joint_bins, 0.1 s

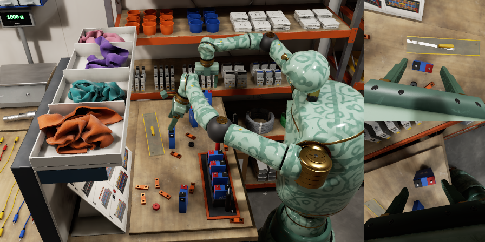R joints 125 57 -115 85 -110 106 -111, 536 -396 147, 0 0 -100, -98 -21 0, 78. L joints 105 -11 -88 50 105 -107 110, 626 -64 150, 38 10 -92, 26 -97 0, 78. Torso joints 275. Base. Camera 265 1085 1077, 21 -76 -61, -97 -25 -2

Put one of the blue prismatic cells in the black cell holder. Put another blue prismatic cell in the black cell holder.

123 129 128 130 126 122 132 180 123 129 126 131 123 132 129 180 128 128 128 128
